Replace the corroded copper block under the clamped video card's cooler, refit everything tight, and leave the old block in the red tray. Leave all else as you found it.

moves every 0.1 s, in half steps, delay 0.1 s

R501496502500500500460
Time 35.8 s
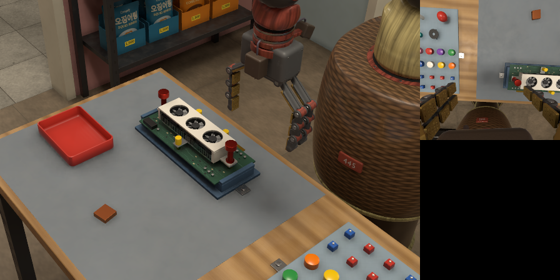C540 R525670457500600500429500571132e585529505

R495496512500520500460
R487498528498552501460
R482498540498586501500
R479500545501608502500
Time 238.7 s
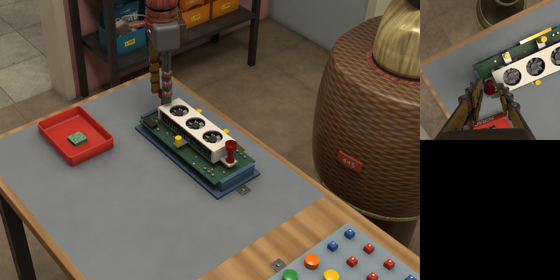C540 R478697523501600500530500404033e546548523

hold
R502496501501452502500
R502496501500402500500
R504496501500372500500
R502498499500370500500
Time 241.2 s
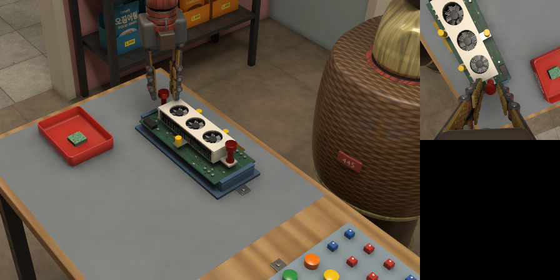C540 R478697523501600500407501464032e546548523

R502496499501542502500
R504496501500592500500
R504496501498616501500
R504496501498622501500
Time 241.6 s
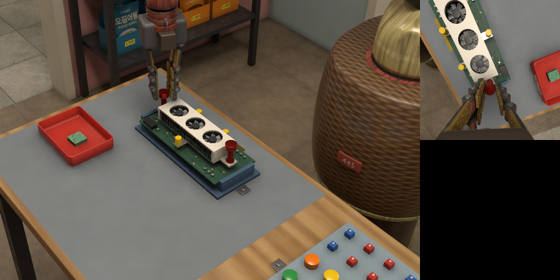C540 R477697523500600500401500489023e546548523

R504496501500622500500
R504496501500622500500
R504496501500622500500
R504496501500624500500
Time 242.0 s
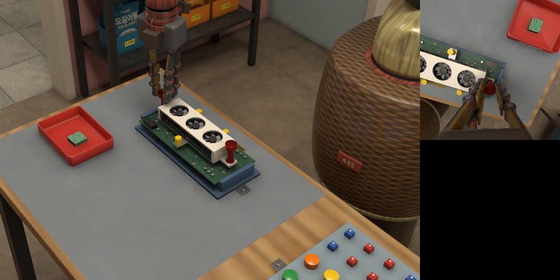C540 R477697523500600500419500559023e546548523

R506496500500624500500
R506496500500622500500
R506496500498622501500
R506496498500622500500
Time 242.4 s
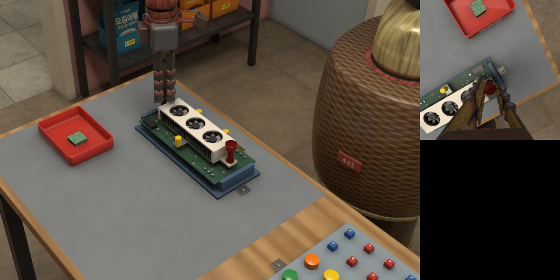C540 R477697523500600500501500600023e546548523

R506496498500624500500
R506496498500624500500
R506496498500624500500
R504496499500624500500
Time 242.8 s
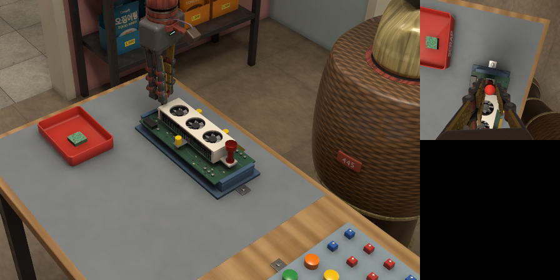C540 R477697523500600500568500573023e546548523

R504496499500624500500
R504496499498624501500
R504496499498624501500
R504494501498626501500
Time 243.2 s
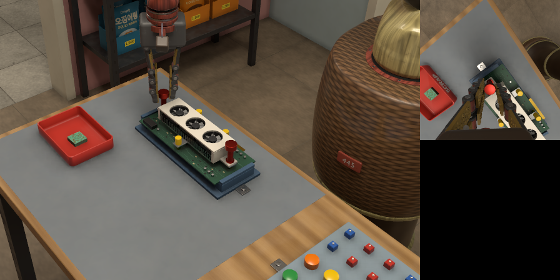C540 R478698523500600501600500498023e546548523

R504494501499626498500
R504494499499618498500
R504494499500578500500
R504494501500534500500
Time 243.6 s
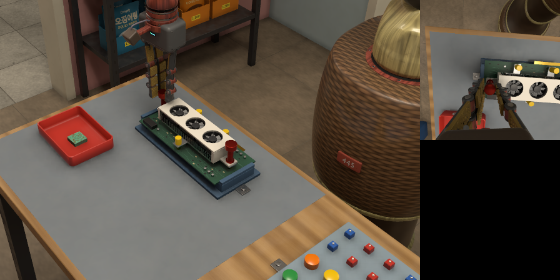C540 R477698523500600500565500424023e546548523

hold
hold
R504494499498530501500
R504494499498554501500
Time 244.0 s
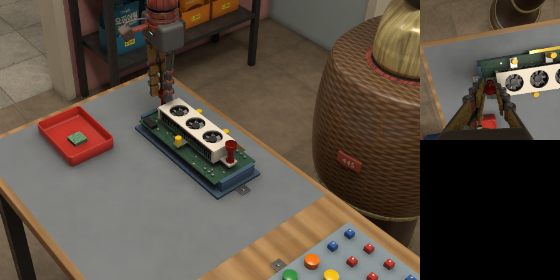C540 R478698523500600500553500415022e546548523

R504494499500548500500
hold
hold
hold
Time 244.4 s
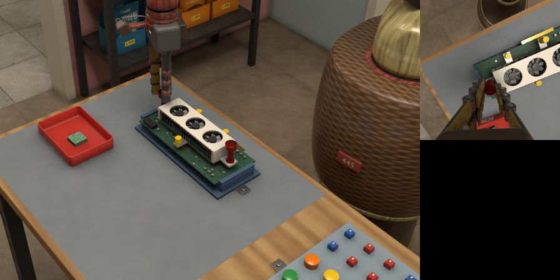C540 R478698523500600500530500405022e546548523

R504494499498502501519
hold
hold
hold
hold
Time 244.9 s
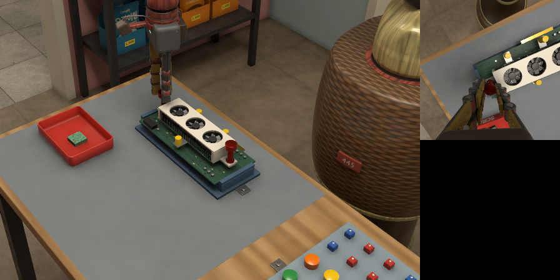C540 R478698523500600500530500405023e546548523

R502496501500500500500
hold
hold
R502484499
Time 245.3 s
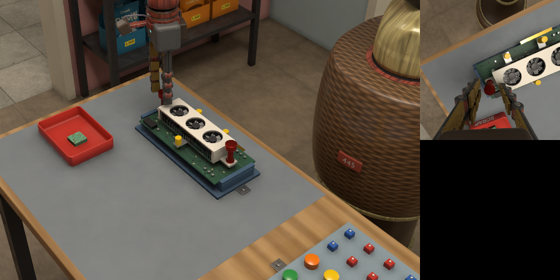C540 R478697523500600500530500404042e546548523

R504460499
R510446491500486500500
R523452477500464500500
R542468455500440500500
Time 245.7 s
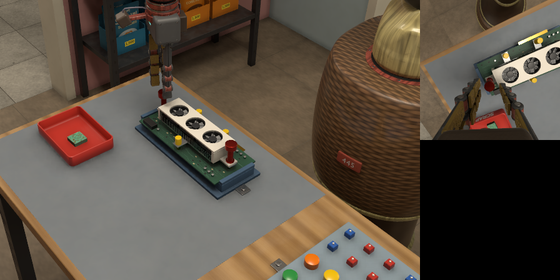C540 R479690522500600500535500406042e551543522

R556482433500424500500
R569492417500418500500
R576496413499416498500
R576496413499416498500
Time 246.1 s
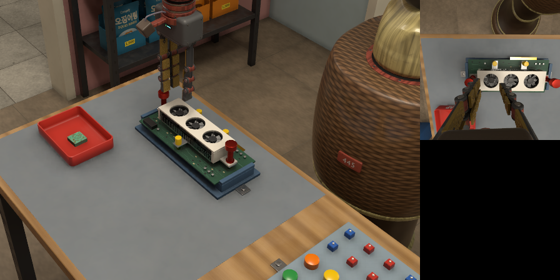C540 R490688508500600500577501436042e560539516

R574496414500416500500
R576498413500416500500
R576500415499416498500
R566506424499420498500
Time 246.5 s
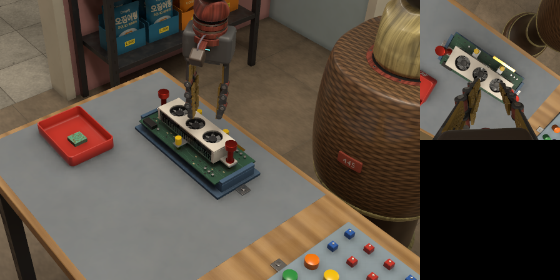C540 R503688493499600501598501483042e567537511

R550518441498428499500
R532530464498448499500
R515538486498474499500
R504536499
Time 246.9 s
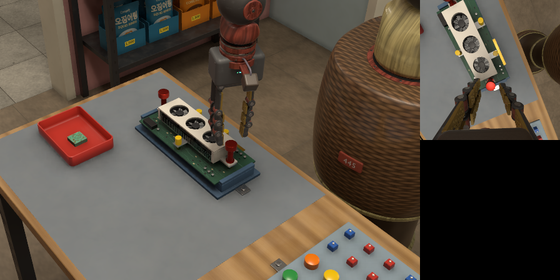C540 R513691480499600501595500531042e570537505

R499526502
R501512502
hold
hold
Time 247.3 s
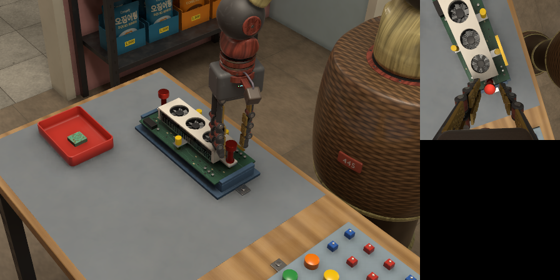C540 R513697480500600500594500534042e566540504

hold
hold
R500498500
hold
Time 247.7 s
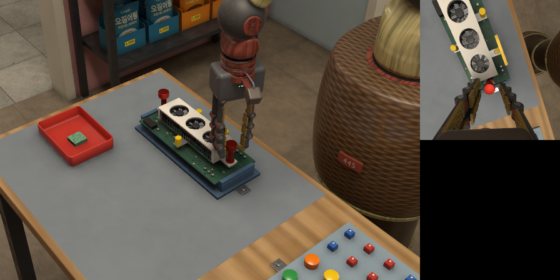C540 R513697480500600500594500534042e566540504

R501498502
R501498502
hold
hold
hold
R501498502500500500471
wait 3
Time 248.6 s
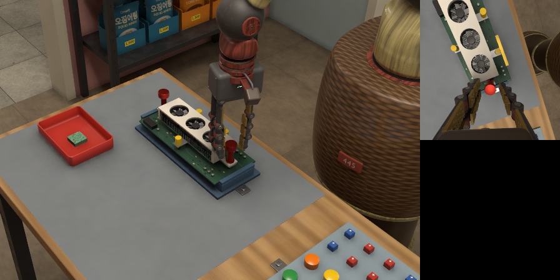C540 R513698480500600500594500534042e565540503

hold
hold
hold
hold
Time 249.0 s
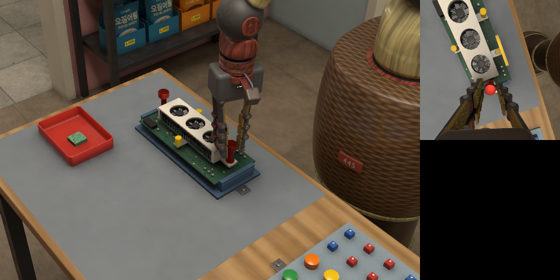C540 R513698480500600500594500534024e565540503

hold
hold
hold
hold
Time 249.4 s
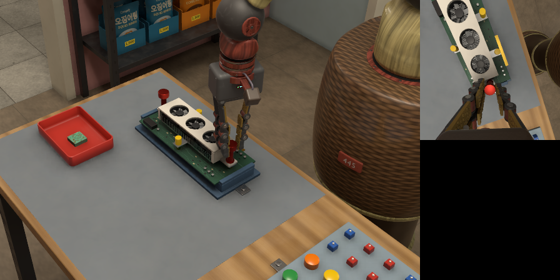C540 R513698480500600500594500534023e565540503

R502496499500526500500
R502496499500572500500
R500496500500612500500
R500496500498628501500
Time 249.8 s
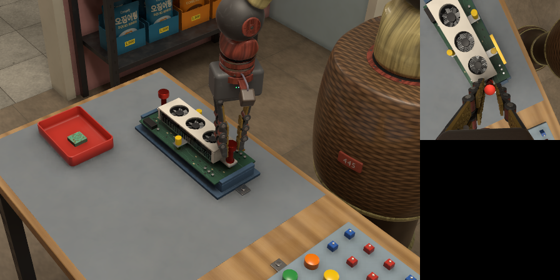C540 R513698480500600501600500504023e565541503

R501496502498604501500
R501496502498558501500
R500496500500520500500
hold
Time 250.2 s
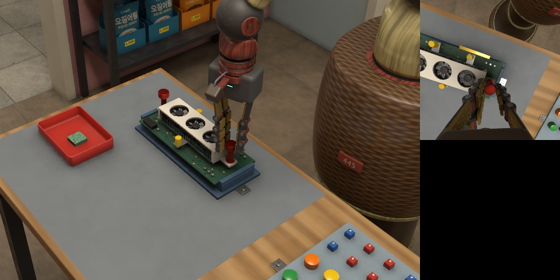C540 R513698480500600500587500450023e565541504

hold
R501496502500530500500
R501496502500554500500
R501496502500548500500
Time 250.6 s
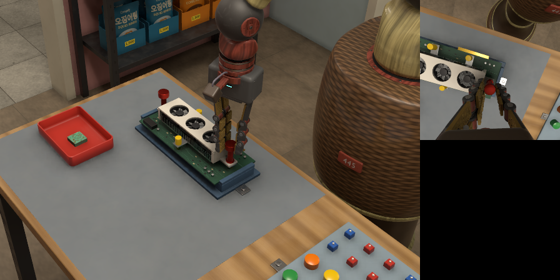C540 R513698480501600500579500439023e565541503

hold
hold
hold
R501496502498502501510
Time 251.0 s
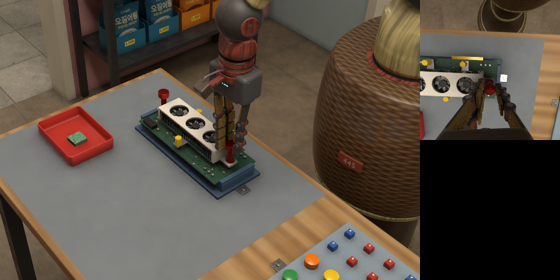C540 R513698480501600500570500428022e565541503

R501496502498494501500
R501496502500454500500
R502496501500408500500
R501496502500378500500
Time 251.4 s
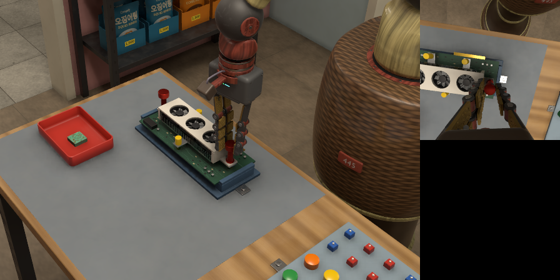C540 R513698480501600500587500451023e565541503

R501496502500370500500
R501496502500370500500
R504498501500372500500
R502498501500374500500
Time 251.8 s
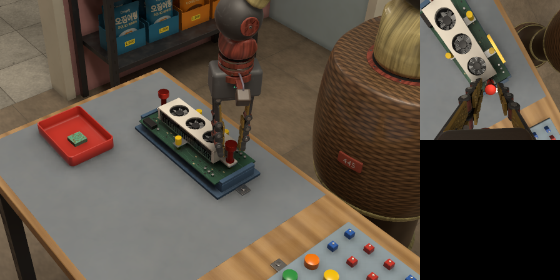C540 R513697480500600500593500537033e565540503

R502498501500374500480
R502498501500374500500
R502498501500380500500
R502496501500422500500
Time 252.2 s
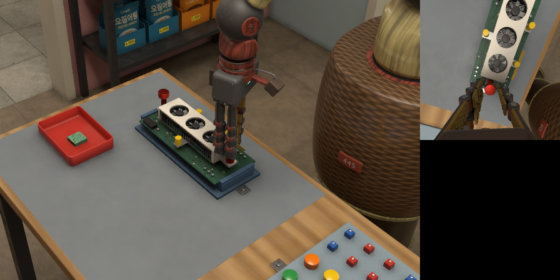C540 R513698480500600500532500595026e565540503

R502496501500474500500
R500496500500538500500
R500496500500584500500
R500496500500610500500
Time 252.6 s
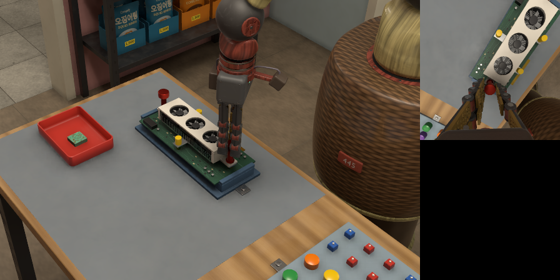C540 R513698480500600500535500593023e565540503

R502496499500616500500
R502496499499616502500
R500496500499616502500
R500496500498616501500
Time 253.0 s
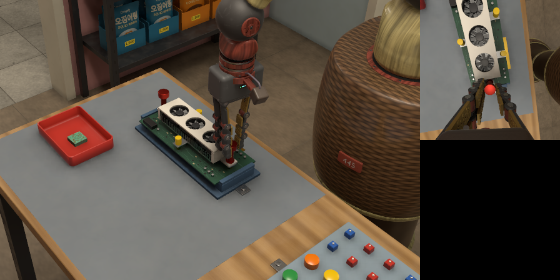C540 R513698480500600500595500533023e565540503

R501496502500618500500
R501496502500618500500
R500496500500610500500
R501496502500572500500
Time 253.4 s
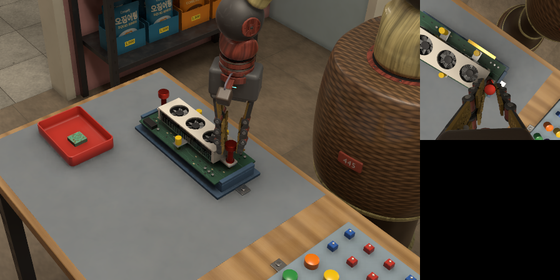C540 R513698480500600500590500456023e565541503

R501496502500532500500
R502496501
hold
hold
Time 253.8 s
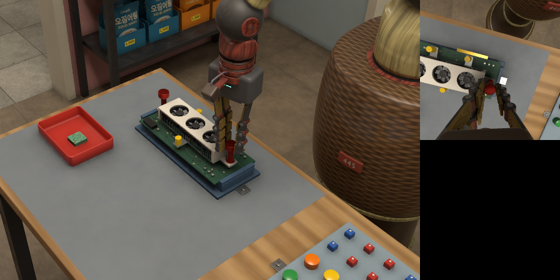C540 R513698480500600500583500445022e565541503

R501496502498530501500
R501496502498554501500
R501496502500546500500
hold
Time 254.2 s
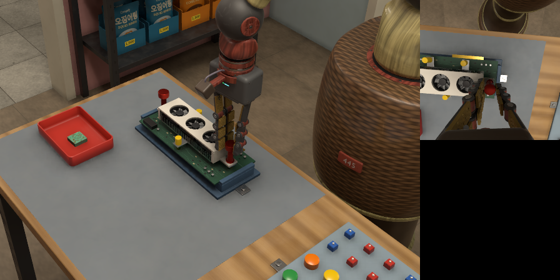C540 R513698480500600500568500427023e565541503

R501496502500506500500
hold
hold
R501496502500502500519
hold
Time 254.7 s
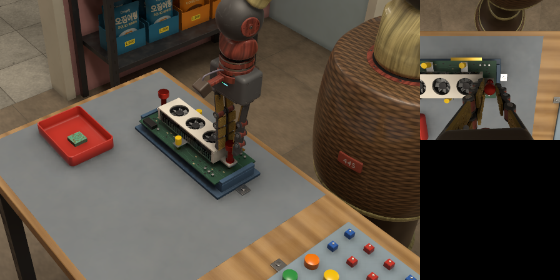C540 R513698480500600500567500425022e565541503

hold
hold
hold
hold
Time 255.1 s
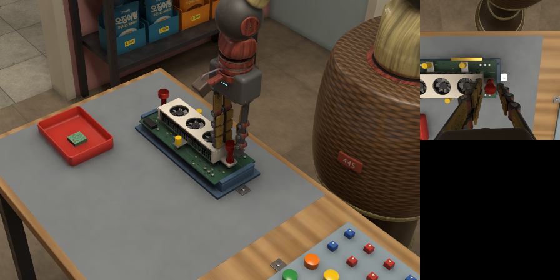C540 R513698480500600500566500425041e565540504

hold
hold
R502484501500500500540
R502462501500500500540
R501430502500482500540
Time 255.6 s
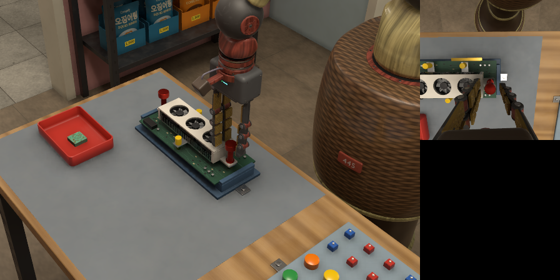C540 R513695480500600500566500425042e567539504

R501400502500448500540
R494386508500416500540
R488390518500400500540
R481416528500398500540
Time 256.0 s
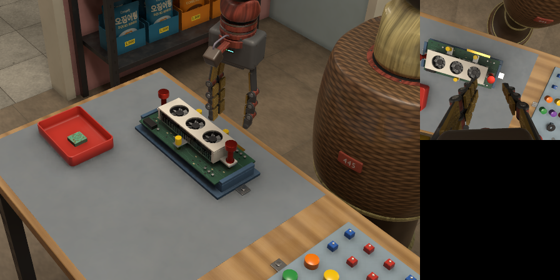C540 R512675481500600500593500464063e580531511

R473450532502402499540
R476478527502426499540
R488494516501462498540
R497496505500490500540
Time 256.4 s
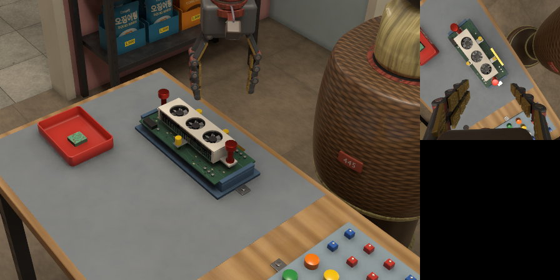C540 R508668486500600500599500515098e581529513

R502496501500500500534
hold
hold
hold
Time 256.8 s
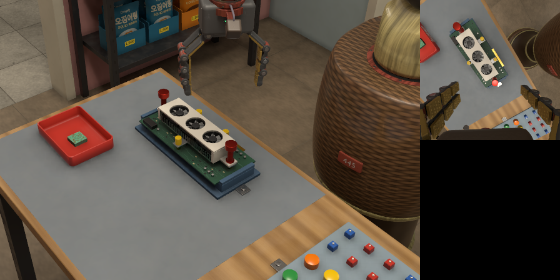C540 R508668486500600500599500515128e581529513

hold
hold
hold
hold
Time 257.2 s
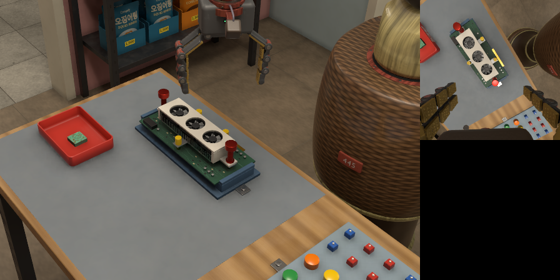C540 R508668486500600500599500515132e581529513

hold
hold
hold
hold
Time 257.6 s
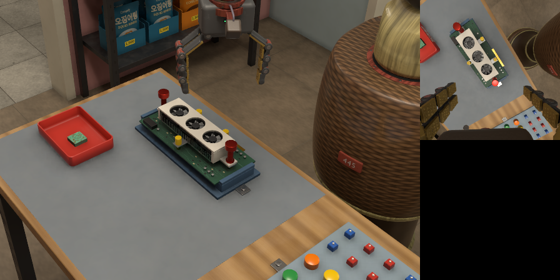C540 R508668486500600500599500515132e581529513

done
